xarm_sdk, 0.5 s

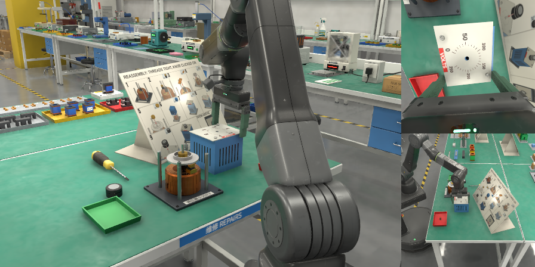R 292 -541 112, 6 -4 -100, 82 -57 7, 110. Base. Camera 86 553 469, 25 -91 -32, -96 -26 1
arm.set_servo_cartesian([292.5, -540.6, 112.3, 176.0, 0.1, 55.2])
arm.set_gripper_position(850)
base.move(0.0, 0.0, 0.0)

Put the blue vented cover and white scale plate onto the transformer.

arm.set_servo_cartesian([291.9, -540.2, 105.7, 171.5, 0.3, 55.2])
base.move(0.1, -0.1, 0.0)
